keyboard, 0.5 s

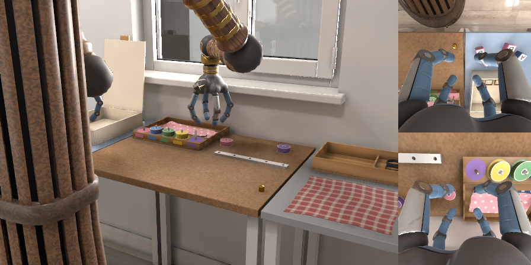R 43 455 1604, 0 100 0, -26 0 96, 76, tips 0 -48 178, 48 0 179, 0 48 179, -47 0 179. L -433 411 1472, 0 100 0, -96 0 -26, 70, tips 0 45 179, 45 0 178, 0 -45 179, -45 0 179. Base. Camera 560, 0 30 95, 100 0 0

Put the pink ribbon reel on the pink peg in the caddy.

R> d57 f48 s8 x1
